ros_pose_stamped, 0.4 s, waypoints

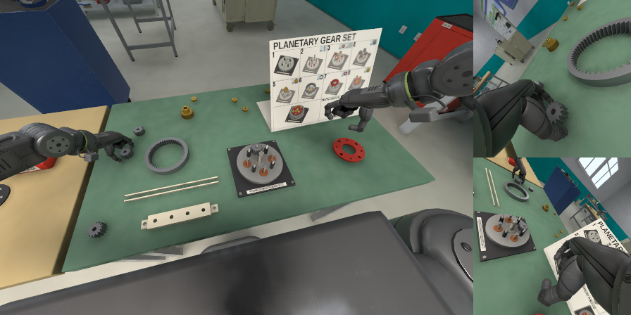R 353 -342 181, 1 0 -100, 82 58 0, 26, tips 14 13 90, 13 66 92, 5 37 62, -8 34 55, -18 33 49. L 521 302 19, 0 0 -100, -85 52 0, 34, tips 12 -7 105, 12 -71 105, 5 -37 62, -8 -33 56, -18 -33 50. Base. Head -13 57. Camera 121 -15 480, 53 -12 -84, -22 -98 0
right_pose: {position: {x: 0.3531, y: -0.3418, z: 0.1809}, orientation: {x: 0.460, y: 0.888, z: 0.000, w: 0.003}}
right_gripper: {position: 0.0260}
right_thumb: {thumb_x: 0.0136, thumb_y: 0.0127, thumb_z: 0.0902}
right_index: {index_x: 0.0131, index_y: 0.0659, index_z: 0.0920}
right_middle: {middle_x: 0.0053, middle_y: 0.0367, middle_z: 0.0619}
right_ring: {ring_x: -0.0085, ring_y: 0.0339, ring_z: 0.0551}
right_little: {little_x: -0.0183, little_y: 0.0335, little_z: 0.0493}
left_pose: {position: {x: 0.5205, y: 0.3017, z: 0.0186}, orientation: {x: 0.490, y: -0.872, z: 0.002, w: 0.000}}
left_gripper: {position: 0.0342}
left_thumb: {thumb_x: 0.0122, thumb_y: -0.0071, thumb_z: 0.1046}
left_index: {index_x: 0.0122, index_y: -0.0710, index_z: 0.1055}
left_middle: {middle_x: 0.0054, middle_y: -0.0368, middle_z: 0.0620}
left_ring: {ring_x: -0.0085, ring_y: -0.0334, ring_z: 0.0557}
left_little: {little_x: -0.0179, little_y: -0.0329, little_z: 0.0500}
base: {forward: 0.0000, left: 0.0000, turn_left: 0.000}
head: {pan: -0.218, tilt: 0.993}

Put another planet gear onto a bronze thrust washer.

right_pose: {position: {x: 0.3530, y: -0.3416, z: 0.1810}, orientation: {x: 0.460, y: 0.888, z: 0.000, w: 0.003}}
right_gripper: {position: 0.0261}
right_thumb: {thumb_x: 0.0135, thumb_y: 0.0127, thumb_z: 0.0902}
right_index: {index_x: 0.0128, index_y: 0.0660, index_z: 0.0920}
right_middle: {middle_x: 0.0053, middle_y: 0.0367, middle_z: 0.0614}
right_ring: {ring_x: -0.0085, ring_y: 0.0339, ring_z: 0.0546}
right_little: {little_x: -0.0181, little_y: 0.0335, little_z: 0.0494}
left_pose: {position: {x: 0.5207, y: 0.3017, z: 0.0188}, orientation: {x: 0.490, y: -0.872, z: 0.002, w: 0.000}}
left_gripper: {position: 0.0244}
left_thumb: {thumb_x: 0.0123, thumb_y: -0.0145, thumb_z: 0.1046}
left_index: {index_x: 0.0122, index_y: -0.0642, index_z: 0.1055}
left_middle: {middle_x: 0.0054, middle_y: -0.0370, middle_z: 0.0620}
left_ring: {ring_x: -0.0085, ring_y: -0.0334, ring_z: 0.0556}
left_little: {little_x: -0.0176, little_y: -0.0328, little_z: 0.0500}
base: {forward: 0.0000, left: 0.0001, turn_left: 0.000}
head: {pan: -0.215, tilt: 0.992}
